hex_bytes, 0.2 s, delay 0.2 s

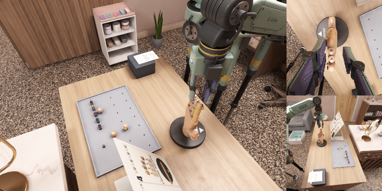R 148 396 360, -1 100 0, -100 -1 1, 29. Base. Camera 658, -3 74 67, 100 3 0

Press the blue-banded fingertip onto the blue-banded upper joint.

73E9E88F18028017E1C15800800800
